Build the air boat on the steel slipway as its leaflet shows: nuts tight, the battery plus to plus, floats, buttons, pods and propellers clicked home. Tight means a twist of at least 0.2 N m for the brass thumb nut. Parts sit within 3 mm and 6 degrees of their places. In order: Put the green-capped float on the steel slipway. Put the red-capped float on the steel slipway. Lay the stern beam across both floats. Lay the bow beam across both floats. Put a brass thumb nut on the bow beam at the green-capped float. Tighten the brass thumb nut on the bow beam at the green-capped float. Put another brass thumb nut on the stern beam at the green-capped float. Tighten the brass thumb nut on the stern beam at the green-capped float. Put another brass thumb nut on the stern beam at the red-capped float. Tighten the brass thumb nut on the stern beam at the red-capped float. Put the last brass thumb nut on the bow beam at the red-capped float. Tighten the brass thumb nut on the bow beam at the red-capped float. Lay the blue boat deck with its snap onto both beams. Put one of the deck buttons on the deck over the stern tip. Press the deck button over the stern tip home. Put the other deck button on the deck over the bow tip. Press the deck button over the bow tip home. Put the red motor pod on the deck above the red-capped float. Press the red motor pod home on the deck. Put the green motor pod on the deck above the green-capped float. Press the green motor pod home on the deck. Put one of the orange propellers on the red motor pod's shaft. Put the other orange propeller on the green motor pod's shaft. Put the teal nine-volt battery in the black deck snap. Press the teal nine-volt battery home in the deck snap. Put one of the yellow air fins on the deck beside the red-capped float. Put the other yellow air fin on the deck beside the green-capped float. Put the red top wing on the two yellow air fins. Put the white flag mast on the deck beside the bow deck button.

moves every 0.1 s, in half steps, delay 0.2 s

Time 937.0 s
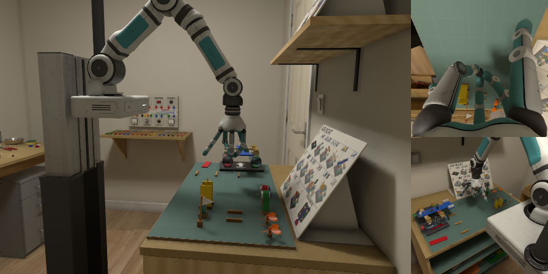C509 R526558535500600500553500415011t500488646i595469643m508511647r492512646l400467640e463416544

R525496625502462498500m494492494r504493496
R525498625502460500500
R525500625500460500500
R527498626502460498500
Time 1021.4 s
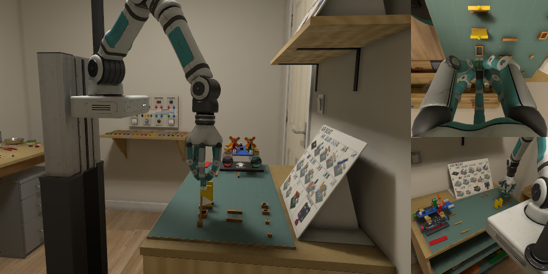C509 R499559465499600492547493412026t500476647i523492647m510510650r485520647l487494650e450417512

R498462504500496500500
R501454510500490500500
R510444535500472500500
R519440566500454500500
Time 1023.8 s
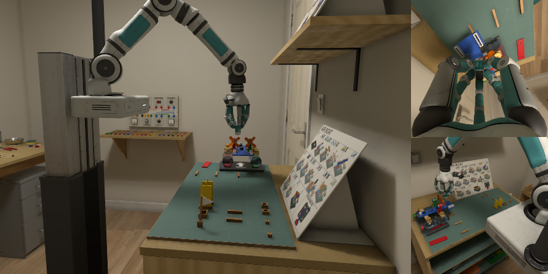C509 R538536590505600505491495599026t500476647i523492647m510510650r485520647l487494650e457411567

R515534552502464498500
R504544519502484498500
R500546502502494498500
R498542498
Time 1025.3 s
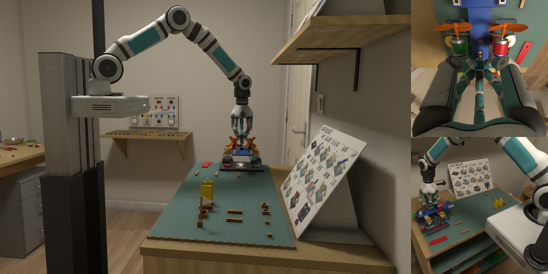C509 R545551610503600507448495585026t500476647i523492647m510510650r485520647l487494650e468425577

R498502498
R498506498
R496508498
R496506498
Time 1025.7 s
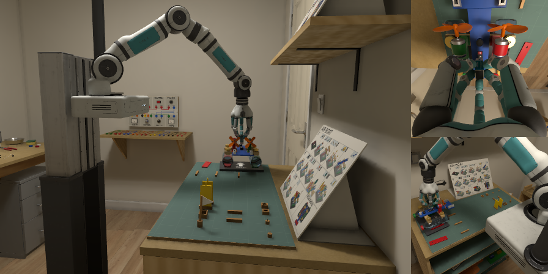C509 R545552609503600507448495585026t500476647i523492647m510510650r485520647l487494650e468425577

R496506498
R498506500
R498504500
hold
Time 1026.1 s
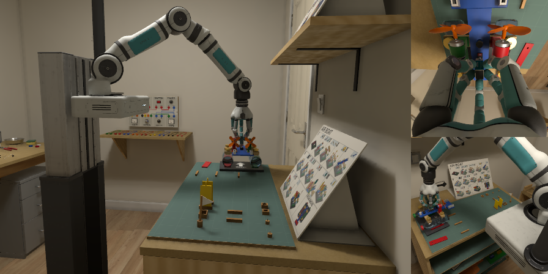C509 R545554609503600507448495585026t500476647i523492647m510510650r485520647l487494650e468426577

hold
Rm503505500l495499500
Rm505508501l491497501
Rm506508500l491497500
Rm505506501l492497501
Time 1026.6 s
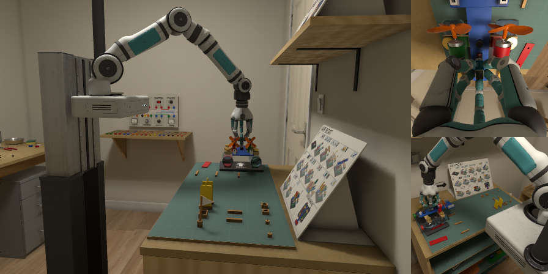C509 R545554609503600507448495585027t500476647i523492647m511511649r485520647l486494649e469427578

Rm501502499l497500499
Rm499501498l499501498
hold
Rm499501498l499501498
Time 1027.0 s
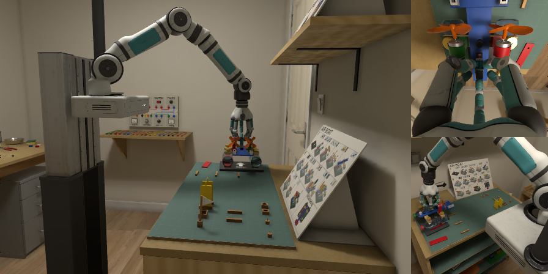C509 R545554609503600507448495585032t500476647i523492647m515518649r485520647l478491649e469427578

Rm500502499
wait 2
R498482500492500503500
R498468500485500506500
R498474500488500503500
hold
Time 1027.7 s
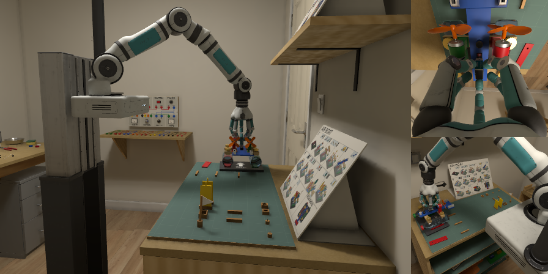C509 R545553609502600505448497586033t500476647i523492647m514520647r485520647l477492647e469427578

hold
hold
Rt500504500i497501500m497496500r503497500l504501500
R498498500t500508500i494502500m495494500r505494500l507502500
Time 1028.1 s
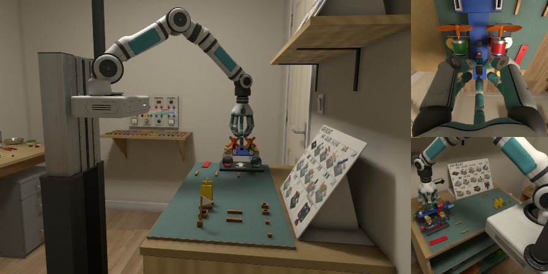C509 R545550609500600499448501586033t500476647i523492647m515520647r485520647l477492647e468426579

Rt500510500i491503500m494491500r506492500l510503500
Rt500506500i490504500m496495500r504495500l506502500
Rt500506499i495502499m496494499r504495499l506502499
Rt500502499m498497499r502497499l503501499
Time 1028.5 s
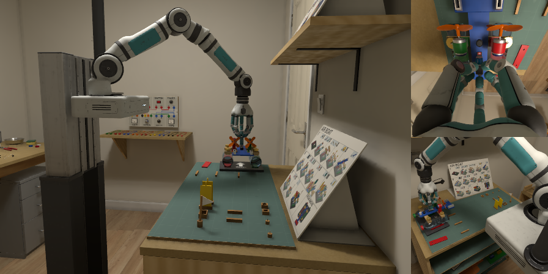C509 R545550610500600499448501586017t500484647i517494647m510514648r490514647l484494647e468427579

Rt500507497i492502495m494492495r506492495l510503495
R498498498500502500500t500501500i499500500m499499500r501499500l501501500
Rt500502499i497501499m497496498r503496498l504502498
hold
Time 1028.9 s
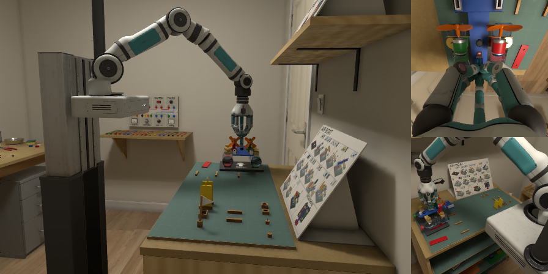C509 R545550610500600499448501586006t500489646i511496645m507509646r493509646l489496646e468427579

R496504498t500500501i500500501m499500500r500499500l501500500
R496510498500498500500t500501500i499501499m499498499r501498499l502500499
R498514498t500503499i496501498m497496498r503497498l504501498
R498518498t500501500i499501500m500501500r501500500l501500500
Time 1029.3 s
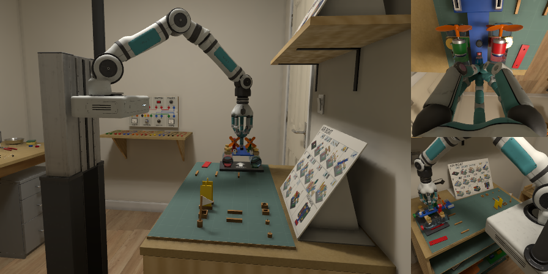C509 R545551610500600499449501586007t500488647i512496646m507509646r493509646l489496646e468427580

R496524498t500500501r500500501
R496530498r500501501
Rl501500500
Rt500498501r499500501
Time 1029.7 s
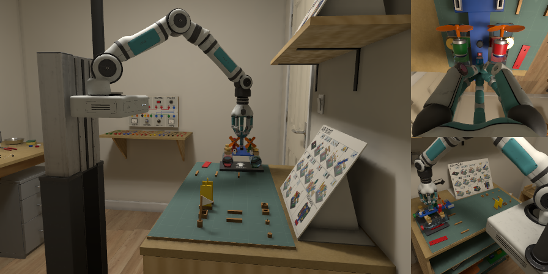C509 R545551609501600499448501586006t500490646i511496646m507509646r494509646l488496647e469428580

Ri499500501
hold
R496528498t500498501
R496514498
R496500498t500497501
R496486498r499501501
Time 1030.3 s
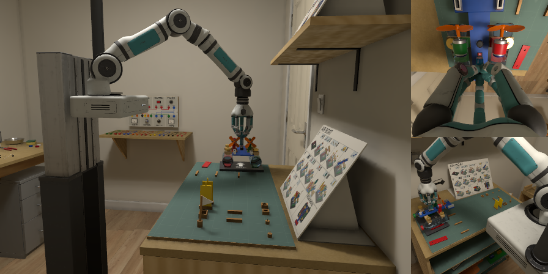C509 R545551609500600499448501586006t500489646i511496646m507509646r494509646l488496647e469428580

R496474498t500500499
R496476498t500502499
Rr501499499
hold
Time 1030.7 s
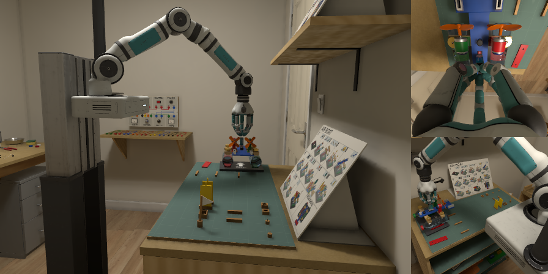C509 R545548610500600499448501586009t500487647i512496648m507510647r493510647l488496647e468426579

R498498498t500501500
Rt500499500i501500499m501501500r499501500l499500499
Rt500495500i505499499m503503500r497504500l496499499
Rt500493500i507498500m504505500r496506500l493498500
Ri506498500l494498500
Rt500497500r498503500
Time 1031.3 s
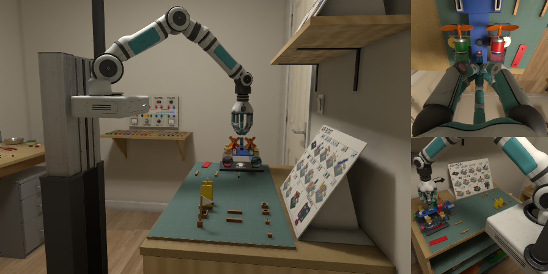C509 R545547609500600499448501586011t500486647i513496647m508511647r492511647l487496646e467425579

hold
hold
hold
R498480498
R498466498
